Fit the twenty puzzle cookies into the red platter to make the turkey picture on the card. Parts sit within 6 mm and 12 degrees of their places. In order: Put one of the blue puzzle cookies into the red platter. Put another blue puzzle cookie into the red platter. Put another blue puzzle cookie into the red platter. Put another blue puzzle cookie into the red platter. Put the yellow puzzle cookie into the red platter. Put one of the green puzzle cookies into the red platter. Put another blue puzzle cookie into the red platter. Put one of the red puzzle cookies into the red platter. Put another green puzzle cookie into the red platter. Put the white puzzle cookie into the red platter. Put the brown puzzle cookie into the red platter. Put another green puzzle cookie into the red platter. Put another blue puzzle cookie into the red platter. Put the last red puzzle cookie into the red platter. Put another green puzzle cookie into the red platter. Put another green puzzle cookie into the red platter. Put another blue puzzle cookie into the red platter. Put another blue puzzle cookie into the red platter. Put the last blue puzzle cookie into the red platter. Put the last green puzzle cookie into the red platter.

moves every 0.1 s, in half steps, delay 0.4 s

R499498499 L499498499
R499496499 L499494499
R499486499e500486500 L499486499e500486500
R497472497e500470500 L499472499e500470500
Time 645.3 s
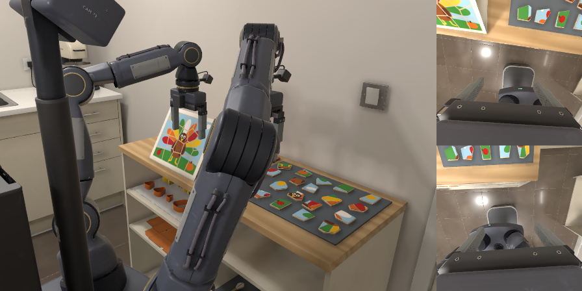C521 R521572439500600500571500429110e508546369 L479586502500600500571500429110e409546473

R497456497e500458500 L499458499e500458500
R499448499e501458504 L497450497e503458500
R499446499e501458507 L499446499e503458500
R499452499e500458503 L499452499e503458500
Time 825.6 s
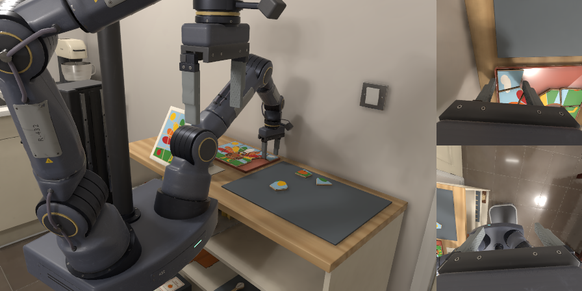C521 R500537380500600500445500416110e428511378 L558643602500600500419499441058e531543541

L497480408500482500500
L496486393500480500500
L496494384499480501500
L496498381499478501500
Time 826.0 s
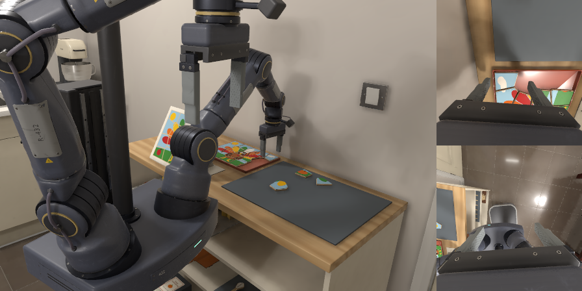C521 R500537380500600500445500416110e428511378 L558639596500600500421500439088e529538536

L497498383500478500500
L494498386500478500500
L496504384499478499500
L496512390497478500500
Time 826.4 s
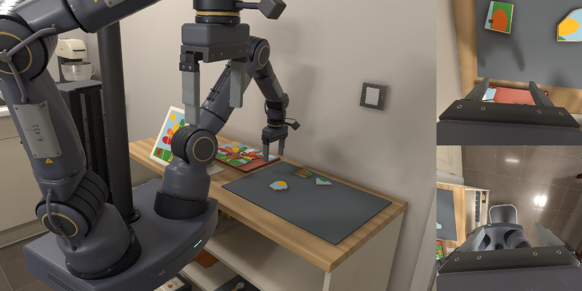C521 R500537380500600500445500416110e428511378 L557636575500600500430500429087e525526525

L496520407499482501500
L498522428500486500500
L498518451500490500500
L498512470
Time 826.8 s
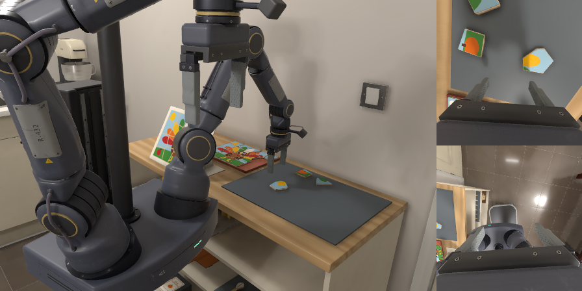C521 R500537380500600500445500416110e429511378 L557637551500600501442501418087e518519517

L497506486
hold
hold
hold
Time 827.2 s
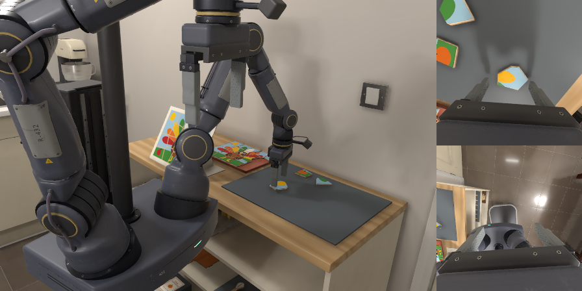C521 R500537380500600500445500416110e429511378 L557641535500600501451501413087e518517513

hold
L499508501e511506494
L499516501500498500482e518510496
L497514500e516508498
hold
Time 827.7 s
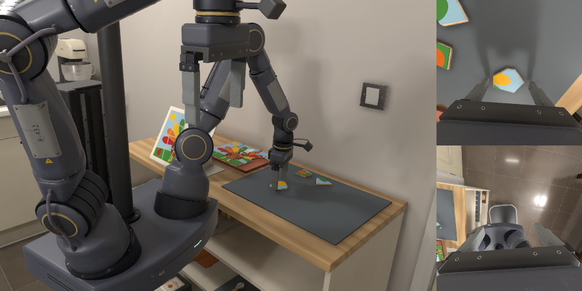C521 R500537380500600500445500416110e428511378 L557642533500600500452500412087e519518513

hold
hold
hold
hold
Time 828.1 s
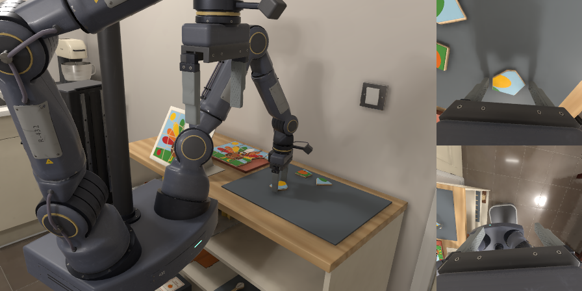C521 R500537380500600500445500416110e429511378 L557644533500600500453500412087e521519512

L499498501499500499496
hold
hold
hold
L499486499
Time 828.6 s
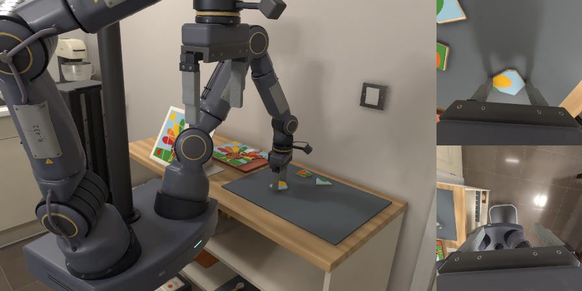C521 R500537380500600500445500416110e429511378 L557644533500600500453500412073e521519512

L497474500
L496472507500494500500
L493478518500484500500
L493478533500470500500
L492476545500458500500
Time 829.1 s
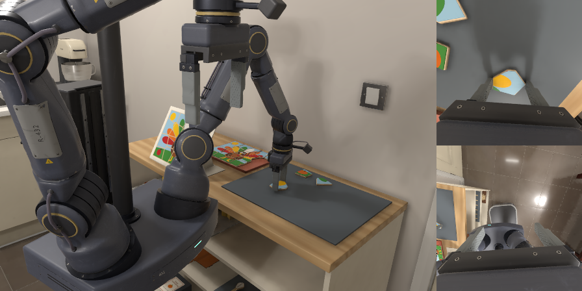C521 R500537380500600500445500416110e429511378 L557644533500600500453500412073e521519513

L488478558500448500500
L485482567501440501500
L487490571501436501500
L487496571500434500500
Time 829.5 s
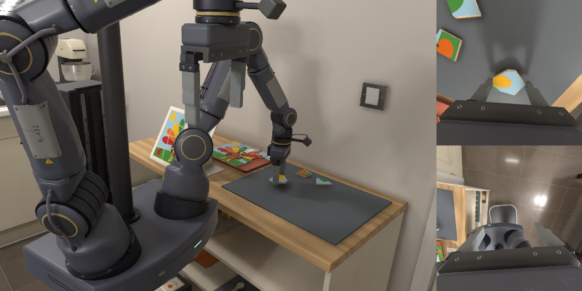C521 R500537380500600500445500416110e429511378 L556639537500600500463500407072e517517513

L485498572501434499500
L485498572501434499500
L485498572500434500500
L487498571500436500500
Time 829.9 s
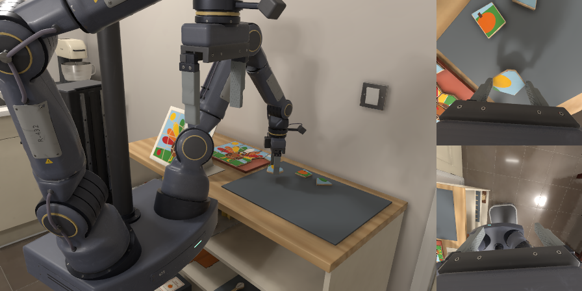C521 R500537380500600500445500416110e429511378 L554635550499600500504500400072e518518514

L485498572501436499500
L485500572501434499500
L485508572500434500500
L487516568500436500500
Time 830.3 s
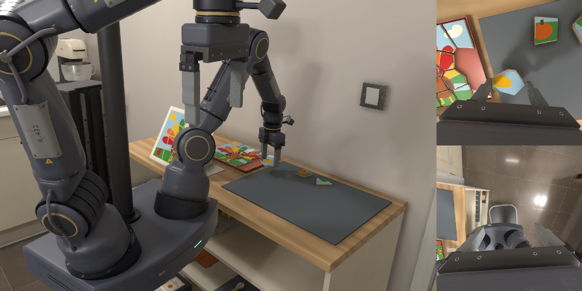C521 R500537380500600500445500416110e429511378 L552635565500600500550500413072e524522517

L487520560500444500500
L489520545501458499500
L492518531501472499500
L496512518501482499500
